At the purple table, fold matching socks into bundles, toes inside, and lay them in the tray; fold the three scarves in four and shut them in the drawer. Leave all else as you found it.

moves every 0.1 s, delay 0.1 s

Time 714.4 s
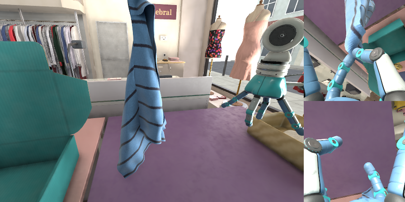C522 R573544334500600500417500444052t500467623i592500612m500532623r408500612e619490279 L491472330495598520530521407000t500505622i592500612m500493622r408500612e435451291 E497522

hold
hold
hold
hold
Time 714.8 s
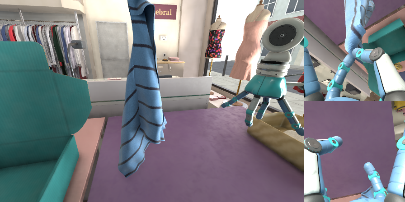C522 R573544334500600500417500444052t500467623i592500612m500532623r408500612e619490279 L491472330495598520530521407000t500505622i592500612m500493622r408500612e435451291 E497522

hold
hold
hold
hold
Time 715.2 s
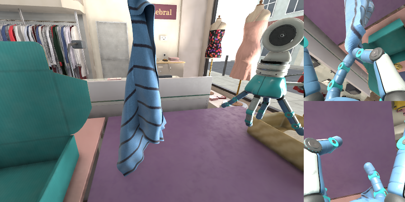C522 R573544334500600500417500444052t500467623i592500612m500532623r408500612e619490279 L491472330495598520530521407000t500505622i592500612m500493622r408500612e435451291 E497522

hold
hold
hold
hold
